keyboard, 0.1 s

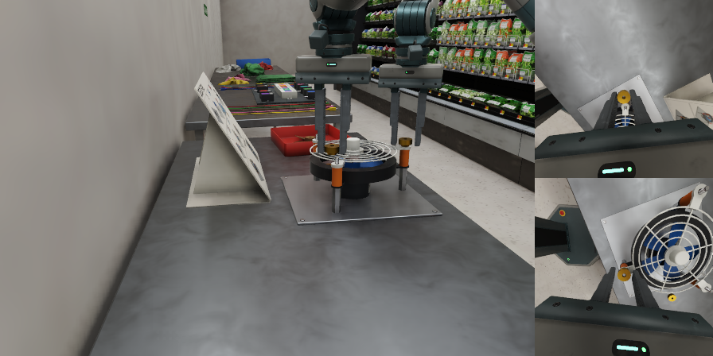R 307 242 967, 0 100 0, -93 0 38, 40. L 115 208 797, 0 100 0, -96 0 28, 29. Camera 1189, -1 32 95, 100 3 0

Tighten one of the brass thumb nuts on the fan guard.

R> z3 L> x10
